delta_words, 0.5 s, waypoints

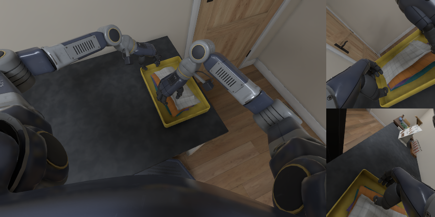R 36 548 307, 6 100 3, -92 7 -40, 40, tips 15 19 124, 21 74 125, 4 74 125, -13 75 122, -28 77 109. L -57 544 488, 10 99 4, -91 11 -39, 40, tips 15 -19 124, 21 -75 125, 4 -75 126, -13 -75 121, -28 -77 110. Base. Head 6 64. Camera 653, 0 90 43, 100 0 0

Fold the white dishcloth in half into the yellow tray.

R left 5 up 21 near 3 tipnear 1 tipleft 2 open 4t500498500i500501500m500501500r500501500l500502500 L left 2 up 19 near 1 tipnear 1 tipleft 2 open 4t501501500i500499500m500498500r500499500l500498500 B500500500 E500500
